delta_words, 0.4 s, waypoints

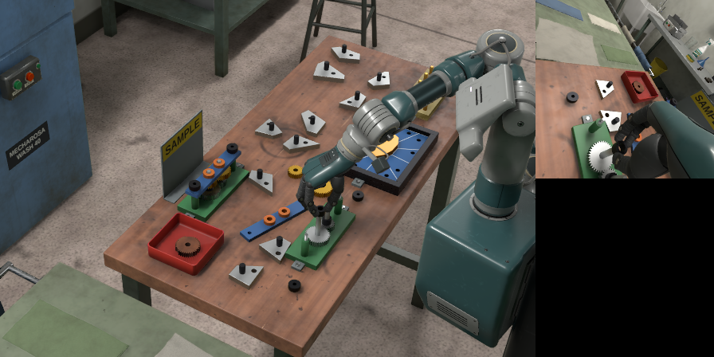R 150 1243 1368, 1 100 -1, -98 1 -21, 13, tips 15 32 124, 24 59 125, 6 60 125, -10 43 56, -22 42 51. Base. Camera 1347, 2 65 76, 100 -3 0

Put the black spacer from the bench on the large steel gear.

R left 1 down 36 close 13t502509498i499494498m500496498r499500501l500500500
